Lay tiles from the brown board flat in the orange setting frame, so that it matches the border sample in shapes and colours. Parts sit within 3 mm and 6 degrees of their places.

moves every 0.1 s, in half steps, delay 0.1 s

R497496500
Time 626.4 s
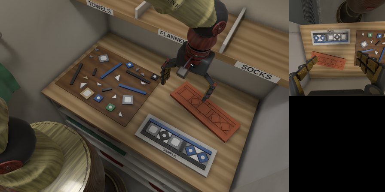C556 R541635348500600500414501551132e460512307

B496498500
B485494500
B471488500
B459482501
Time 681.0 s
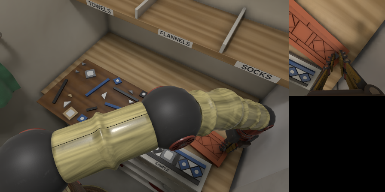C556 R596701322500600500600500505016e514575289

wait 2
R497486500
R496476501500498500500
R478464505500490500500
R451464509500478500508
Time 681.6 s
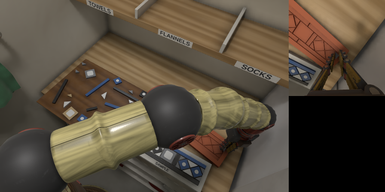C556 R596699322500600500600500506016e512571289

R417472519500462500500
R388484527500448500500
R372492533500438500500
R369494532500436500500
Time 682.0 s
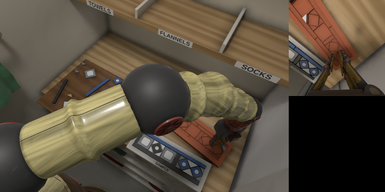C556 R577695327500600500593500537023e501557292

R369498532500436500500
R369498532500436503500
R366498532500436503500
R366496532500436503500
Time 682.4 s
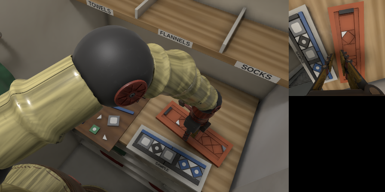C556 R550695334501600500566500575024e487547296

R367496534501436502500
R369496532501436502500
R369498532500434503500
R367496534500434503500
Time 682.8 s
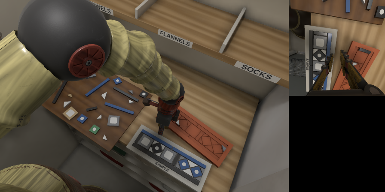C556 R522694341501600500524500597024e472540301

R367496534500436503500
R369496532501436502500
R369498532501436502500
R370498534500436503500
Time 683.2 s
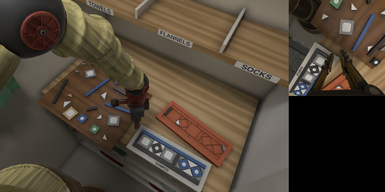C556 R494694349501600500476500597024e457535305

R373500534500436503500
R379504532500440503500
R395506526503448503500
R418508520503458503500
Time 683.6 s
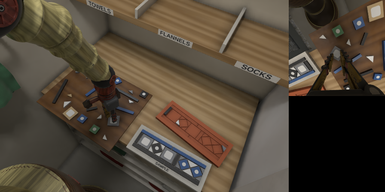C556 R470695355501600499440501580024e447534309

R449508513500474503500
R474508506500486503500
R491506502
R499502498
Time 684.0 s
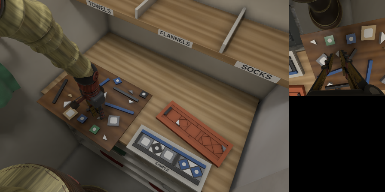C556 R457698358501600500423501564024e440535313

hold
R500498500
hold
hold
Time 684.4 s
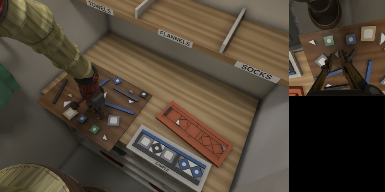C556 R457698359500600500423500564024e441536313

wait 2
R502496496
R505498496
R505498496
hold
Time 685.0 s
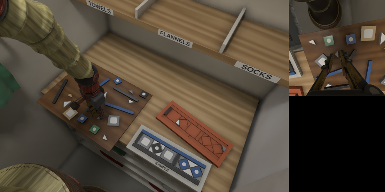C556 R457698358500600500423500564024e441536313

hold
R500506497500498500500
R500516497500496500500
R502518496
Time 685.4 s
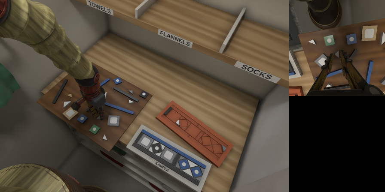C556 R458700358500600500422500563024e442537314

R502514499
R500506497
hold
hold
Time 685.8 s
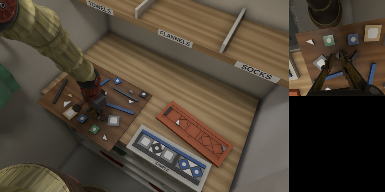C556 R458703358500600500422500563024e442539315

hold
R500496497500500500487
hold
hold
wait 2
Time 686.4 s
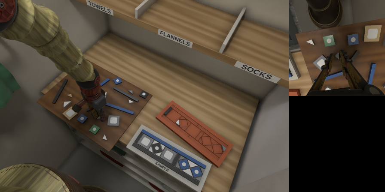C556 R458702358500600500422500563024e442539315

hold
hold
hold
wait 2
R500486497
